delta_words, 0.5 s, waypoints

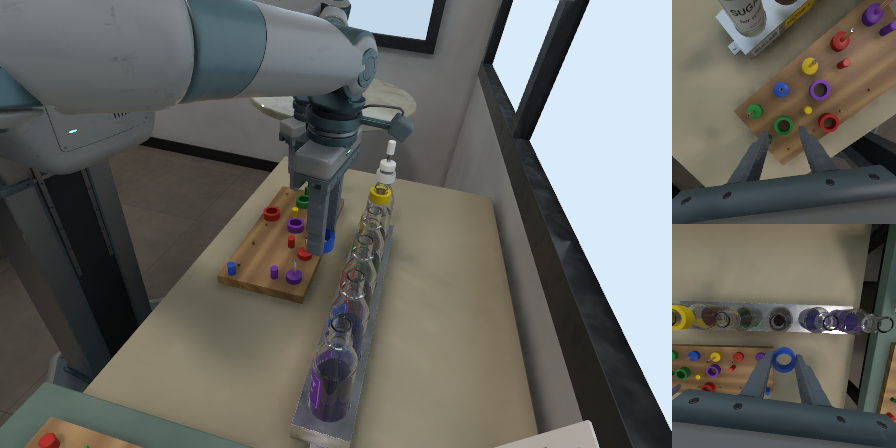R 11 354 450, -1 100 1, -35 0 -94, 40. L -37 468 820, 0 100 0, -69 0 -72, 55. Base. Camera 559, 6 59 81, 100 -9 0

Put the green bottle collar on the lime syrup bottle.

R right 46 up 41 near 86 ccw 6 close 40 L down 8 near 1 tipaway 0 B501500500
